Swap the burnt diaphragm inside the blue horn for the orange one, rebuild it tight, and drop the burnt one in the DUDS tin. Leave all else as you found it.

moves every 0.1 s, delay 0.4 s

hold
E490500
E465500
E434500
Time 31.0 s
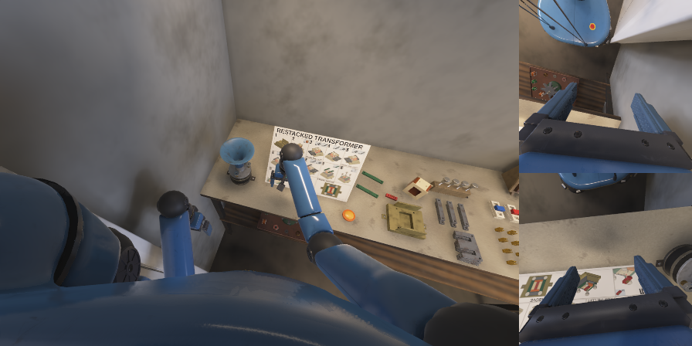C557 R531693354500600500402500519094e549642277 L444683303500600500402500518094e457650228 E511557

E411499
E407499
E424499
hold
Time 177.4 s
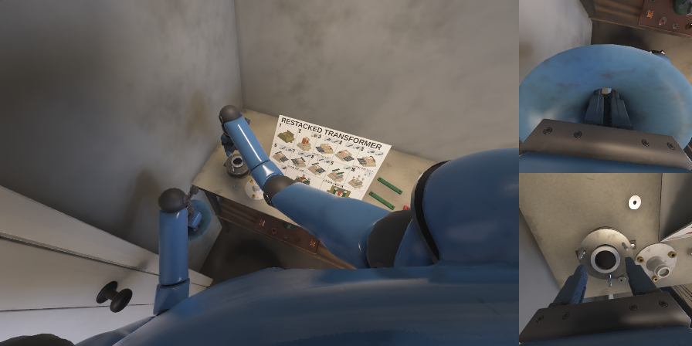C557 R478676383500600500592500462066e518628314 L441690309500600500592500460013e448654233 E483557

R501508499500500500497
hold
R500500500500500500497
hold
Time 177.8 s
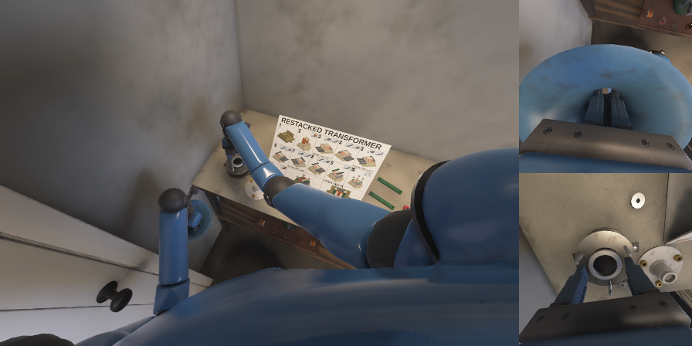C557 R478683383500600500592500462063e519628314 L441690309500600500592500460013e448654233 E483557

R500500500500500500497
hold
hold
R500493499
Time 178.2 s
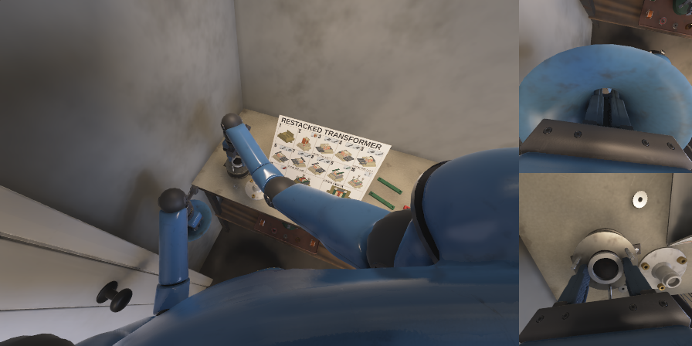C557 R478685383500600500592500462058e519628314 L441690309500600500592500460013e448654233 E483557

R500486499
R500480500
R498477499
R486479492
R472484483
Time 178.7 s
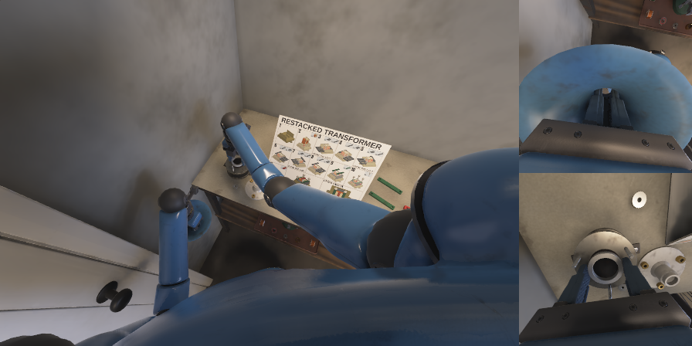C557 R478682383500600500592500462057e519628314 L441690309500600500592500460013e448654233 E483557

R460491476
R454498472
R459507475
R470515481
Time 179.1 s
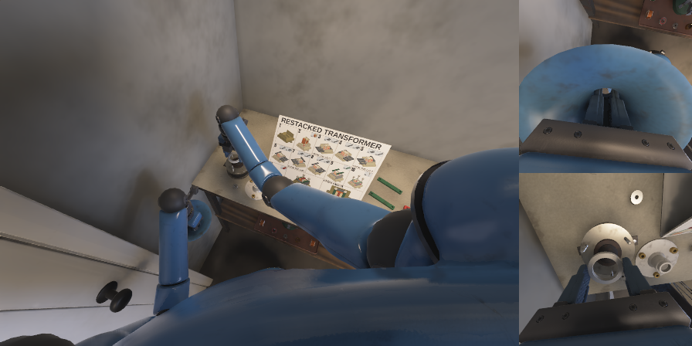C557 R474674380500600500592500462057e517627314 L441690309500600500592500460013e447654233 E483557

R484523490
R496529497
R501533500
R501533501
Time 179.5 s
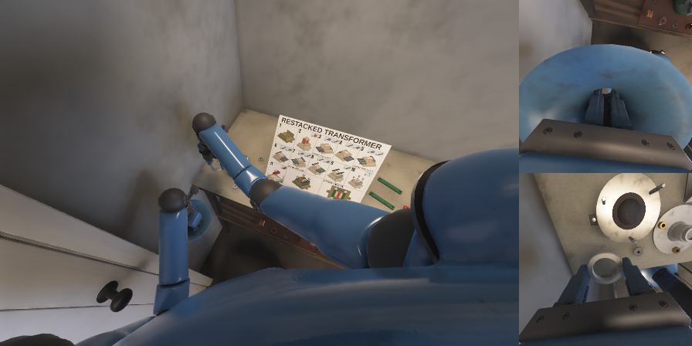C557 R457675370501600500592499462057e509626310 L441690309500600500592500460013e448654233 E483557

R500529500
R500525500
R500518500
R500511500
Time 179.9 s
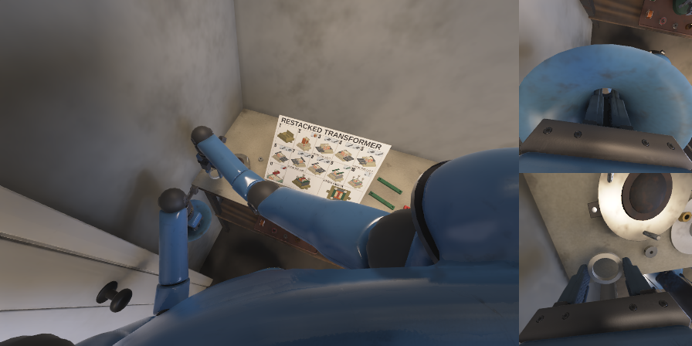C557 R454688368500600500592499462057e507625309 L441689309500600500592500460013e448654233 E483557

R500506500
R500503500500500501510
R500501500
R500501500
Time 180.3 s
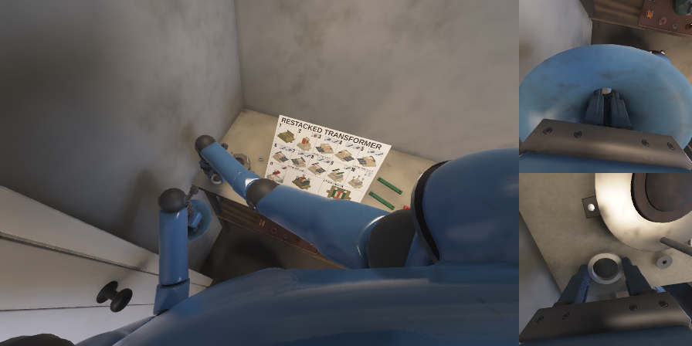C557 R454698368500600500592500462057e506624310 L441690309500600500592500460013e448654233 E483557

hold
hold
hold
hold
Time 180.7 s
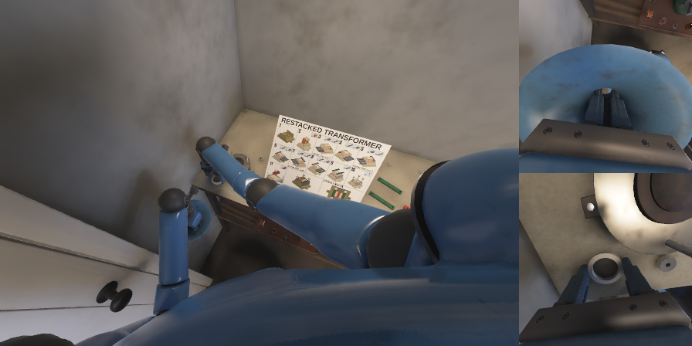C557 R454699368499600500592500462058e506624310 L441690309500600500592500460013e448654233 E483557

hold
R500487499
R500473499
R501466499
R501464499500500499500
R500462500
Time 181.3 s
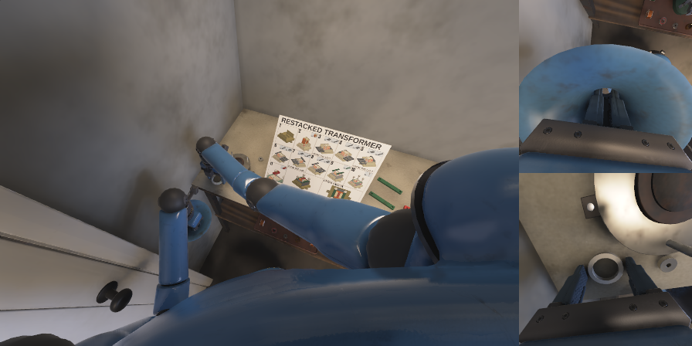C557 R454700368499600500592500462067e506623310 L441690309500600500592500460013e448654233 E483557

R502463502
R514472509
R528481517
R540491523
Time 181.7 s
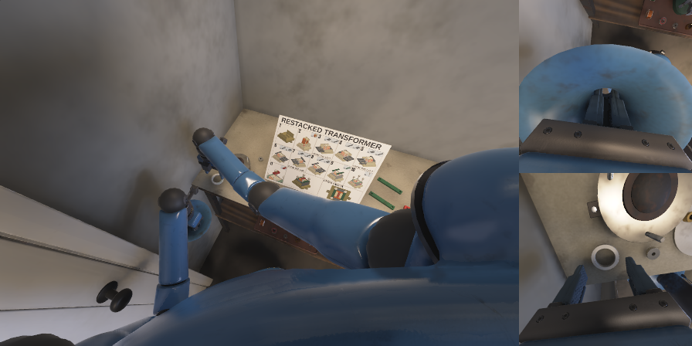C557 R454686368500600500592500462067e507626308 L441690309500600500592500460013e448654233 E483557

R546498527
R541507524
R530514518
R516523509
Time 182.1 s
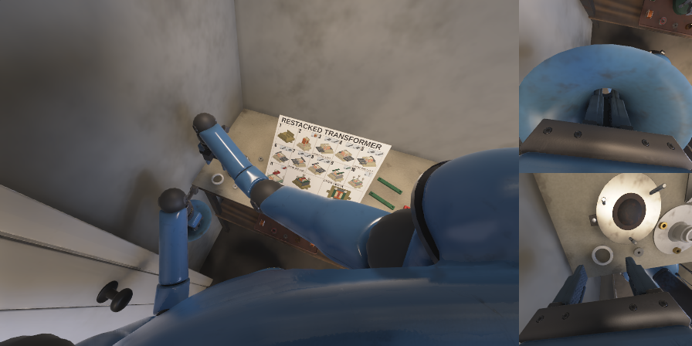C557 R460673372500600500592500462067e510626311 L441690309500600500592500460013e448654233 E483557

R505528503501500500497
R500524500
R500516499
R500509499
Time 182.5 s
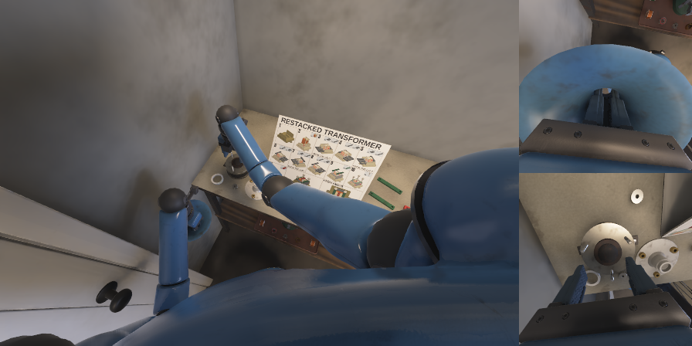C557 R478677383500600500592500462067e518628314 L441689309500600500592500460013e447654233 E483557

R500503500500500500497
hold
R500499500500500500497
hold
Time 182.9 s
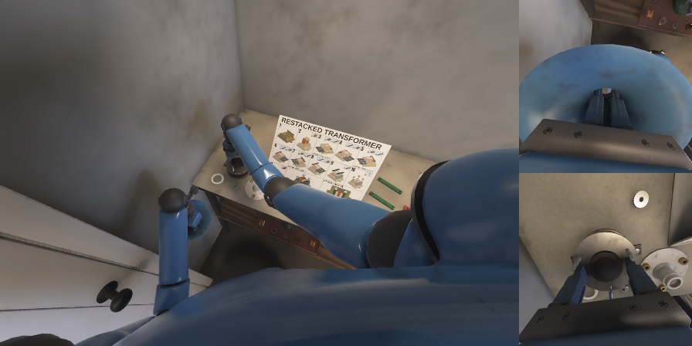C557 R478686383500600500592500462065e519628314 L441690309500600500592500460013e448654233 E483557

R500500499500500500497
hold
hold
R500500500500500500497
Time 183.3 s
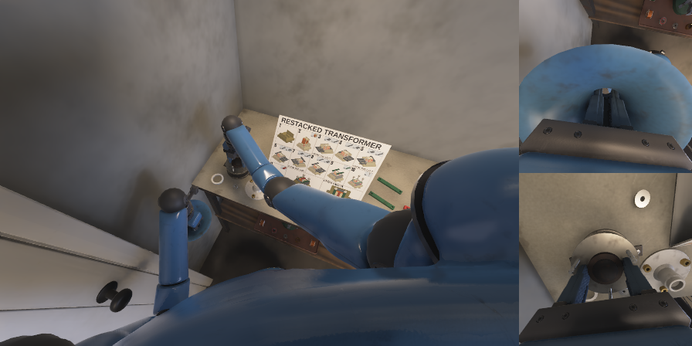C557 R478687383500600500592500462059e519628314 L441690309500600500592500460013e448654233 E483557

R500498500
R500490500500500500496
R500480500500500500508
R500473500
R502471498
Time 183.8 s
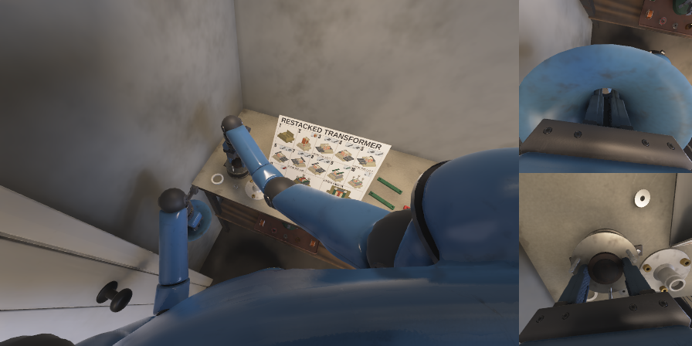C557 R478687383500600500592500462056e519628314 L441690309500600500592500460013e448654233 E483557

R513475490
R526483481
R536493473502500501500
R542499469505499503500
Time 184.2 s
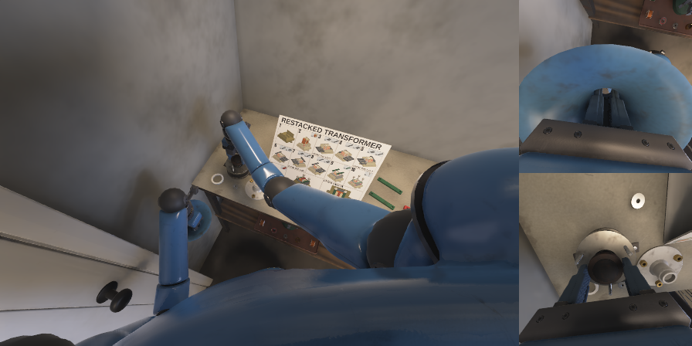C557 R478679383500600500592500462056e519628314 L441690309500600500592500460013e448654233 E483557

R545504467507500503500
R545507467506500502500
R545510467504500501500
R545512466
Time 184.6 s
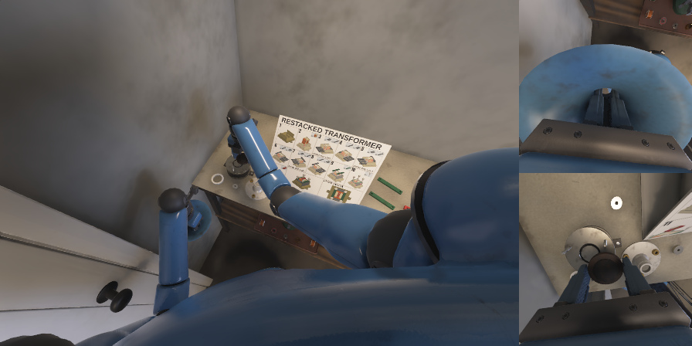C557 R488672376499600502592502462057e525636307 L441690309500600500592500460013e448653233 E483557

R545513466500500499500
R545513467500500498500
R545512467499500498500
R543512467498500498500
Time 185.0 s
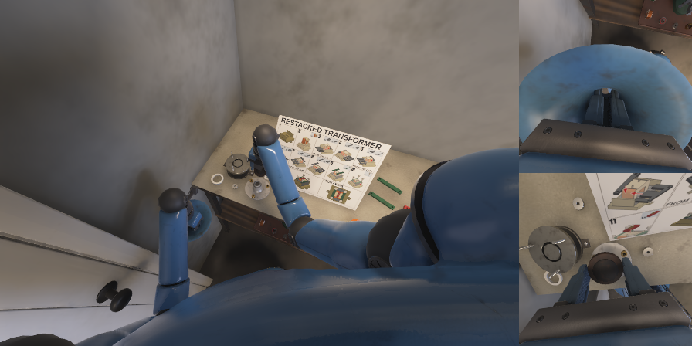C557 R507674362495599511592509462057e539648288 L441689309500600500592500460013e448654233 E483557

R536516472495500497500
R526521479493500497500
R514525488493500498500
R504526496495500499500
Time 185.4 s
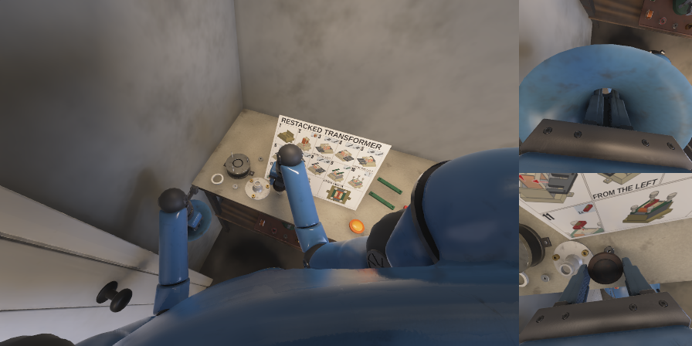C557 R527679347496599511592508462057e548653270 L441690309500600500592500460013e448654233 E483557

R500523499497500499500
R500518500
R500512500
R500508499
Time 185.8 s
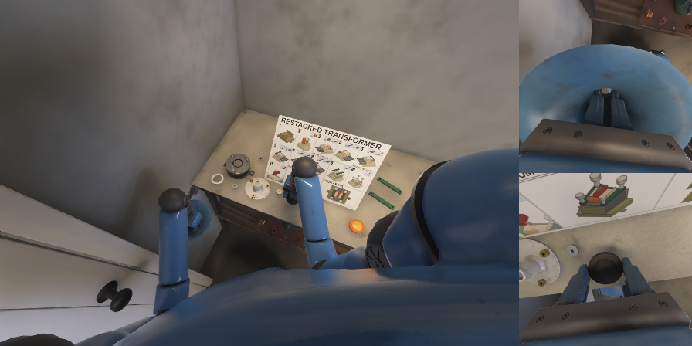C557 R538688338499600503593502462057e551654261 L441689309500600500592500460013e448654233 E483557

R500505500
R500503500500500500510
hold
R500501500
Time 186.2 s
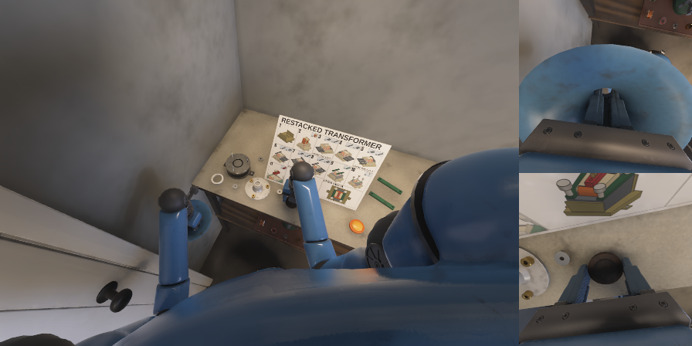C557 R538697338500600500593500462057e551654260 L441690309500600500592500460013e448654233 E483557

hold
hold
hold
R500489500
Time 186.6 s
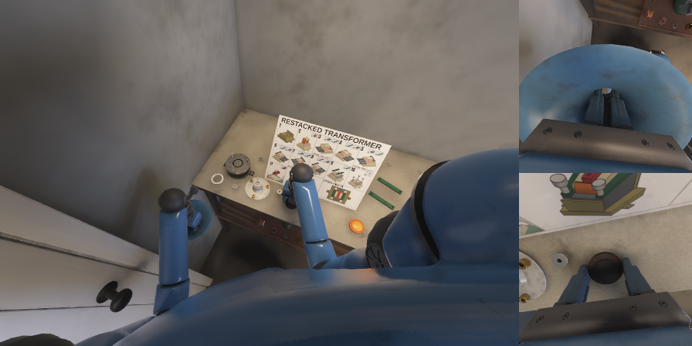C557 R538698338500600500593500462062e551654260 L441690309500600500592500460013e448654233 E483557

R500478500
R500472500502500501500
R503471499504501501500
R517475494505505501500
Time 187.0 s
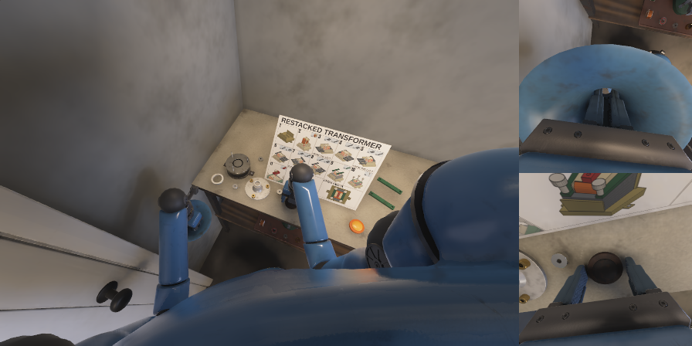C557 R538698338500600500593500462067e551654260 L441690309500600500592500460013e448654233 E483557

R533482489505510500500
R547491484503514500500
R555498480501517499500
R558500478500518499500
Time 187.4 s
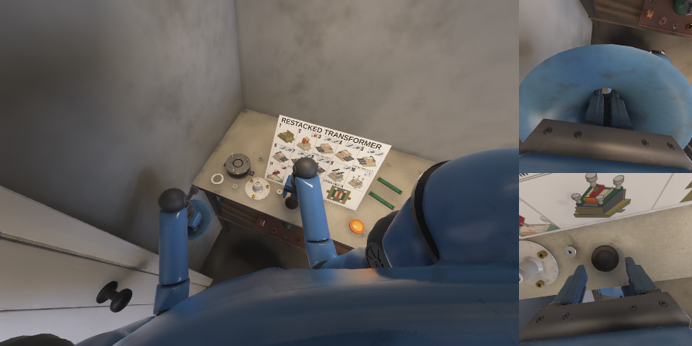C557 R540686337499600504592502461067e551654260 L441690309500600500592500460013e448654233 E483557

R558500479500517499500
R559500479499517499500
R559500478499518498500
R557501477499518498500
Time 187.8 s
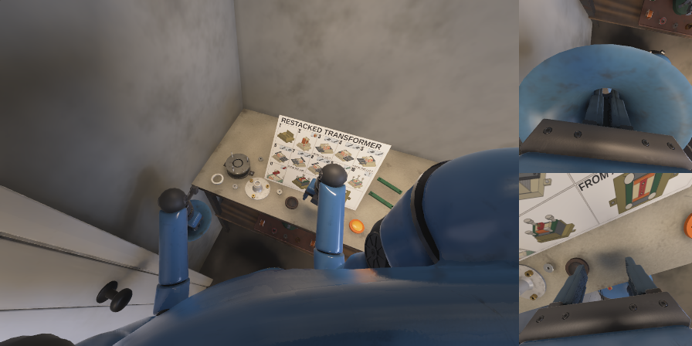C557 R561683330501600508581505442067e550653252 L441689309500600500592500460013e448654233 E483557

R554502476499517499500
R543507477498513500500
R529513481496509501500
R514516489495505502500
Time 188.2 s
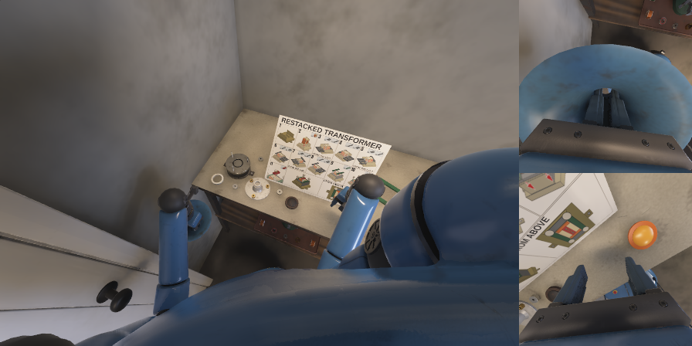C557 R586683320503600507563504422067e547653251 L441690309500600500592500460013e448654233 E483557

R504516496496502503500
R500513499
R500509500499500500500
R500505499
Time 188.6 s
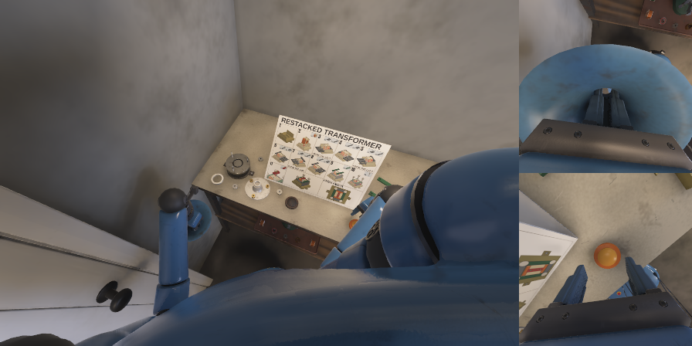C557 R602686312502600503548502412067e547653256 L441689309500600500592500460013e448654233 E483557

hold
hold
hold
R500508502
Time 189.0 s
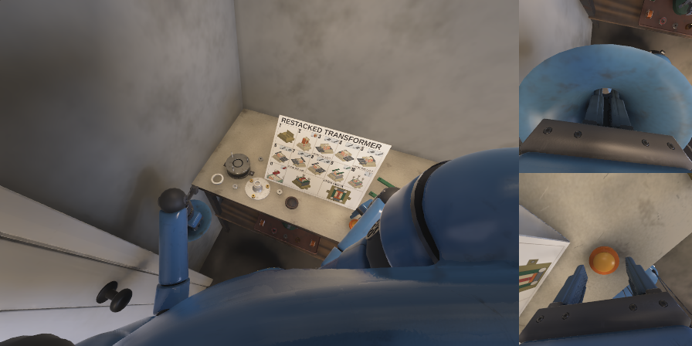C557 R602692311500600500547500412067e548654256 L441690309500600500592500460013e448654233 E483557

R499515503500500500497
R499516502
R500512500
R500507500500500500497
hold
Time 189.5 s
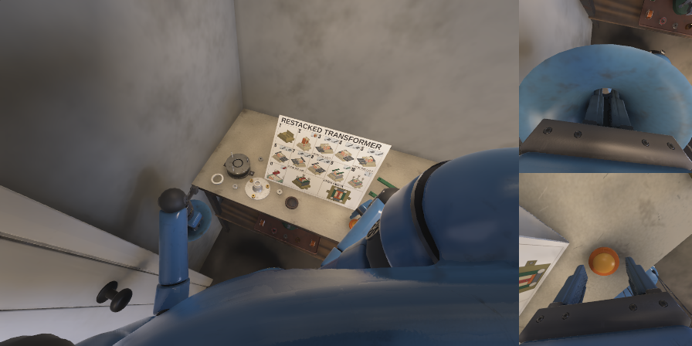C557 R602693311500600500547500412067e548654256 L441690309500600500592500460013e448654233 E483557

R500500500500500500497
hold
R500499500501500500497
hold
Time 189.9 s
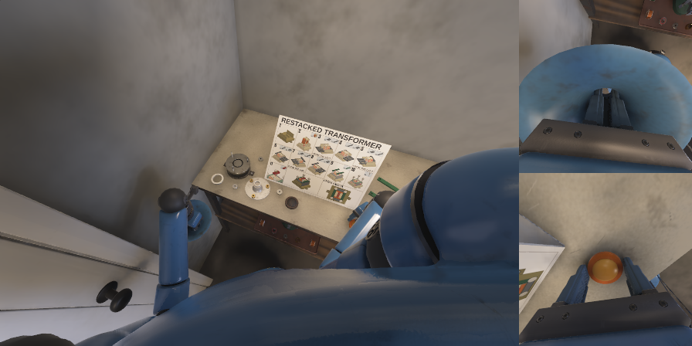C557 R602699312500600500547500412061e547653255 L441690309500600500592500460013e448654233 E483557

R500500500500500500500
hold
hold
R501488500
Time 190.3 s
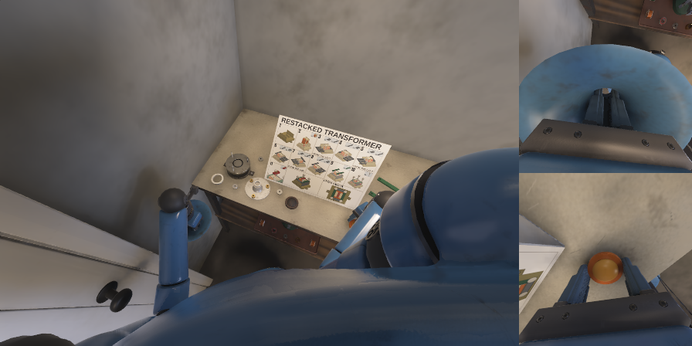C557 R602699312500600500547500412057e547653255 L441690309500600500592500460013e448654233 E483557

R501475500
R501468500502500498500
R501467503505500495500
R502471516506501495500
R500478530506503496500
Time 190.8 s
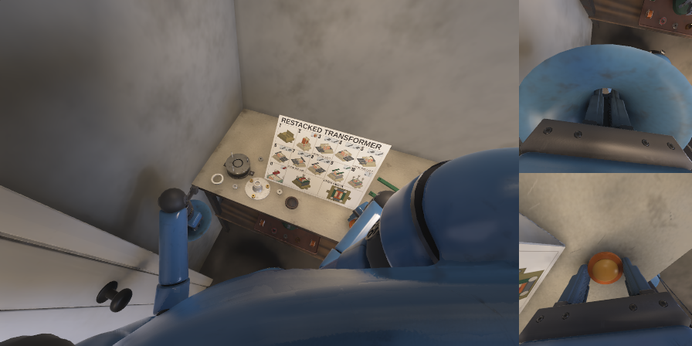C557 R602695312500600500547500412056e548654256 L441690309500600500592500460013e448654233 E483557

R480487534504504499500
R458493531503504501500
R447495528503504502500
R444495527504504503500
